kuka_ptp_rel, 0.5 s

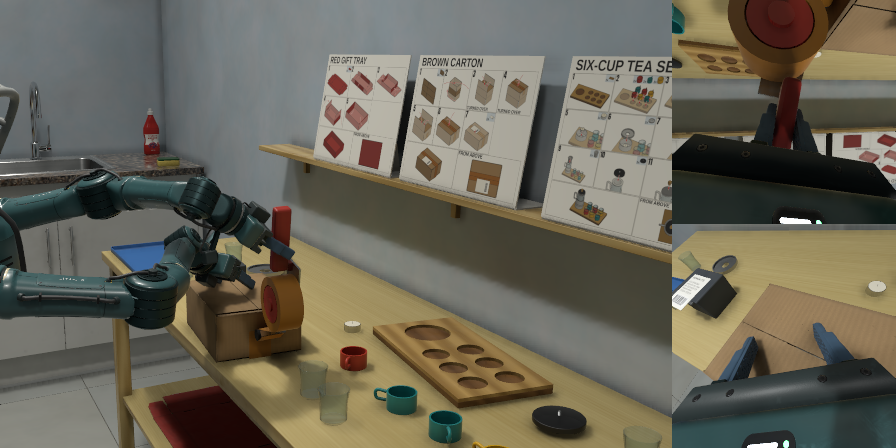R joints 82 10 -83 83 -134 50 45, 593 128 119, 63 52 -58, 64 -77 0, 78. L joints 107 -23 -94 42 -127 82 -116, 629 -133 251, 81 19 -56, -8 97 21, 22. Torso joints 263. Base. Camera 193 -1518 616, 36 91 -21, 93 -36 1

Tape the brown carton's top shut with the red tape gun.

L: PTP_REL {A1 0.00, A2 0.08, A3 -0.31, A4 0.18, A5 0.00, A6 0.51, A7 -0.62}
L: GRIP(0.3)
